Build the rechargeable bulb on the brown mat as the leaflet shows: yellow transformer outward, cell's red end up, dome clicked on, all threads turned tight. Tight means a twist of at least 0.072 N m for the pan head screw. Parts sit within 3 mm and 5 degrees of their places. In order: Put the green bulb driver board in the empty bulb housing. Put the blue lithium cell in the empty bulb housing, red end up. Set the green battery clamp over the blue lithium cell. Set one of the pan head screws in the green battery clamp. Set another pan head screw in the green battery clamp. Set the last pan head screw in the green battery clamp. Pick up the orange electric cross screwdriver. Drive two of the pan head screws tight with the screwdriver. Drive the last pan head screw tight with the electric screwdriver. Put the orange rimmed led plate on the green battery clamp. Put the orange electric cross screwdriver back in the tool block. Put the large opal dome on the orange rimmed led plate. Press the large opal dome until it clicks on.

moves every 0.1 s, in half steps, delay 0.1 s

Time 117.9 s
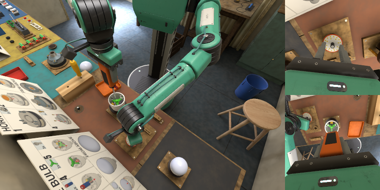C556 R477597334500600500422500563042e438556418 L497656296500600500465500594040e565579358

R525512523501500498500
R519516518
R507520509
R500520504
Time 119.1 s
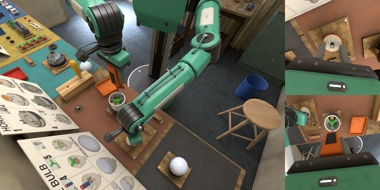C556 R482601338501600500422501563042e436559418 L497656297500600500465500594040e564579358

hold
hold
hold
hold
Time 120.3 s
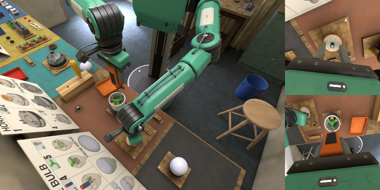C556 R482602337501600500422500563042e436559418 L497656296500600500465500594040e564579358

hold
hold
hold
hold
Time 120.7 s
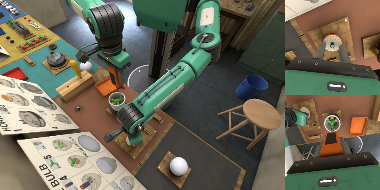C556 R482602337501600500422500563042e436559418 L497656296500600500465500594040e564579358

hold
hold
hold
hold
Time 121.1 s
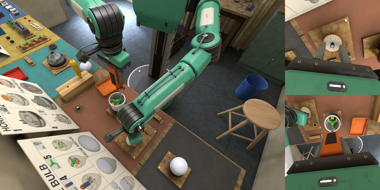C556 R482602337501600499421501562042e435559418 L497656296500600500465500594040e564579358

hold
hold
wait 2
R499508504503500499500
R497504503503494499500 L501500503
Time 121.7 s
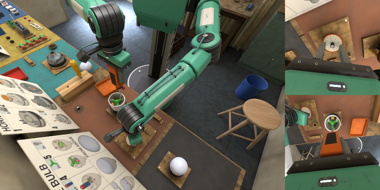C556 R482602337500600499421501561042e435559418 L497656296500600500465500594040e564579358

R497500503503486499500 L499506502
R499494504502482501500 L499512502500500500460
R501486503499486502500
R500478504500494500500
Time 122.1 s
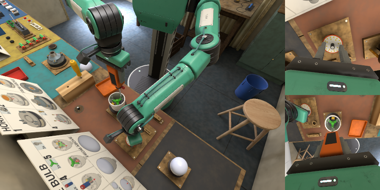C556 R481602337501600500416501554042e436559418 L497658296500600500465500594035e564580358

R500464504 L503490503
R495454507500500500500 L501478507
R473452513 L497452514
R444460521500502500500e468478520 L490428526e502456501
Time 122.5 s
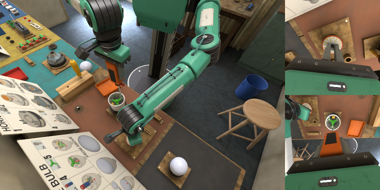C556 R481597337501600500414500551042e437556419 L497657296500600500465500594012e565579358

R418482527500504500500 L478414545
R405504533500506500500 L468410563
R400520535500506500500 L465414570501502498500
R400524535500506500500 L464414574e497450507
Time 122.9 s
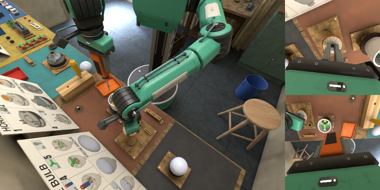C556 R467593342500600500415500553042e426554425 L493640304500600499465500594012e569567357

R402524534500506500500 L461424581502502501500e491454507
R402522534500506500500 L459432587502502501500e487458510
R400522533500506500500 L456444588e482466512
R400524533500506500500 L458452582e476470512
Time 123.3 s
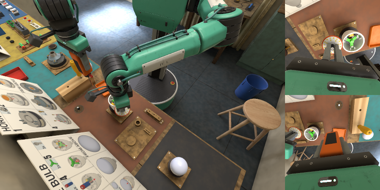C556 R446598349501600500418500557042e411558435 L485624320500600500466500594012e569556359

R402524534500506500500 L468466565500502500500
R404522535500506500500 L481478542
R408520530499506502500 L494490521
R418520527
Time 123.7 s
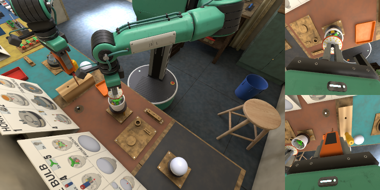C556 R424604356501600500420501560042e400562446 L478617334500600499467501594012e567550361

R442516522502504501500
R466508514
R487500506
hold
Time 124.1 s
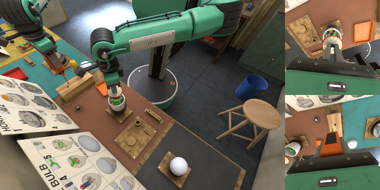C556 R411608360501600501422500563042e395564452 L477617334500600500467500594012e567550361

R504496501
hold
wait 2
R504496501
R506496500 L504498500
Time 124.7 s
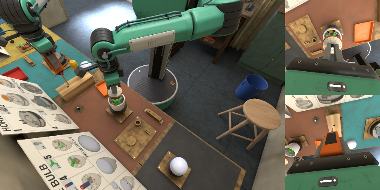C556 R410608360501600501422500563042e395564452 L477617334500600500467500594012e567550361

hold
hold
hold
R490508504497500501500 L502510501
R478524506 L502526501500502500500
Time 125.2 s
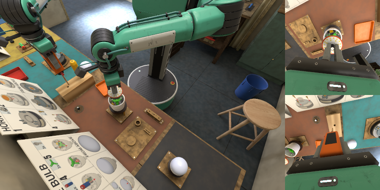C556 R411608360501600501422500563042e395564452 L478617334500600500467500594012e567550361

R480548507 L502550501
R495566502 L499564502500502500500e489536496
R502568501 L502560501e486532497
R504558501 L502540501
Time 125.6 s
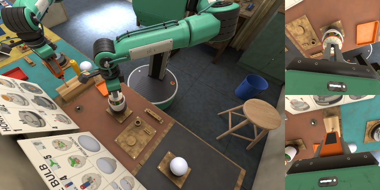C556 R407618361500600500422500562042e394569453 L477626334500600500468500595012e566555360

R504540501 L504524501
R504526501 L503516503
R504510501 L503508503
hold
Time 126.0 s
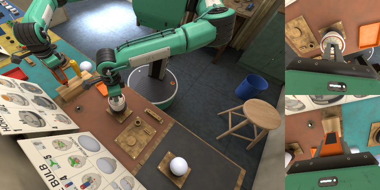C556 R407628361500600500422500562042e393574454 L477633334500600500468500595012e565559360

L502500501
R502496501
R502498501500500500524 L502500501500500500511
hold
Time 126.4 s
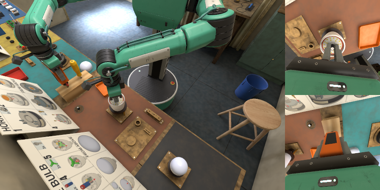C556 R407629361500600500422500562042e393574454 L477633334500600500468500595013e565559360

hold
hold
R501496503 L504494501
R502482501 L504480501
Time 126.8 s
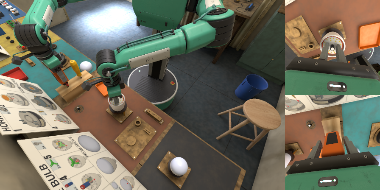C556 R407629361500600500422500562066e393574454 L477634334500600500468500595023e565559360

R504464501 L506462500
R504440501 L522450487
R503424503 L542448470e527478498
R504414501 L562464452e539486494
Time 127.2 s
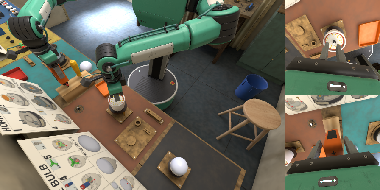C556 R407623361500600500422500562066e393571453 L479628333500600500468500595023e567556360

R504418506 L575484442e547500491
R507432526500506500500 L584496437e552512488
R511450554500512500530 L584498437e549508491
R513482581500518500500 L577496442
